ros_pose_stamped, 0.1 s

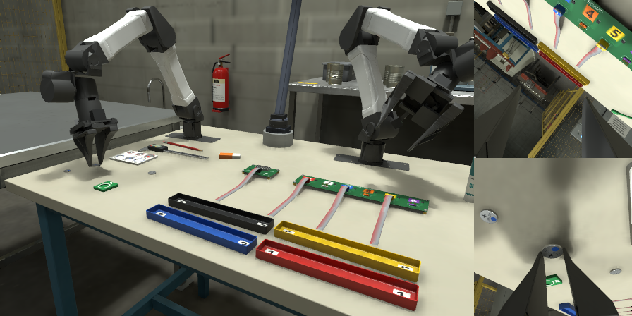R 471 -330 28, 16 34 -93, -94 33 -4, 24. L 291 350 135, 79 -38 -48, 12 86 -49, 75. Camera 1053 342 304, -86 -40 -31, -43 90 1
right_pose: {position: {x: 0.4708, y: -0.3304, z: 0.0282}, orientation: {x: -0.572, y: 0.799, z: 0.093, w: 0.164}}
right_gripper: {position: 0.0241}
left_pose: {position: {x: 0.2908, y: 0.3502, z: 0.1348}, orientation: {x: -0.060, y: 0.857, z: -0.254, w: 0.444}}
left_gripper: {position: 0.0750}

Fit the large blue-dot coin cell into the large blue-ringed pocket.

right_pose: {position: {x: 0.4538, y: -0.3237, z: 0.0367}, orientation: {x: -0.481, y: 0.851, z: 0.078, w: 0.195}}
left_pose: {position: {x: 0.2908, y: 0.3503, z: 0.1348}, orientation: {x: -0.060, y: 0.857, z: -0.254, w: 0.444}}
